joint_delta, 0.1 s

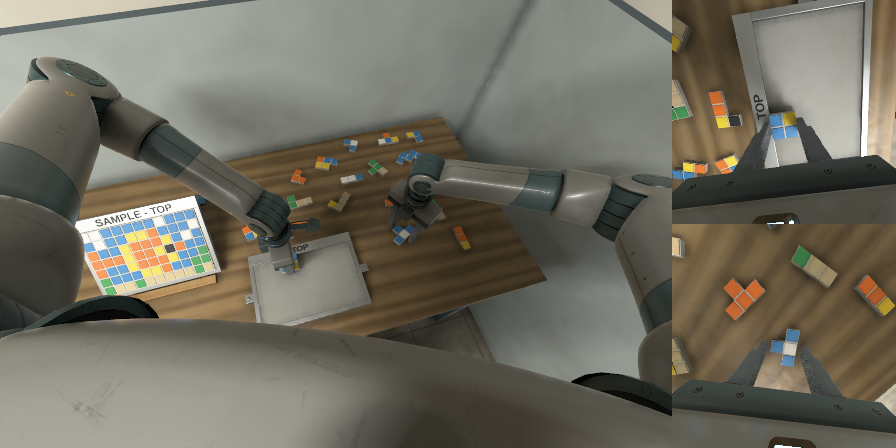R joints 62 30 -97 99 62 -74 111, 523 -128 26, -1 0 -100, -60 -80 0, 62. L joints 77 35 -129 127 -131 62 -140, 370 180 42, 0 0 -100, -91 -41 0, 48. Torso joints 864. Base. Head 9 62. Camera 120 10 770, 47 7 -88, 15 -99 0

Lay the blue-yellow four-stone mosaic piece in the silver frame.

R493498499491494507497500 L489497498488492494499490 B500500500
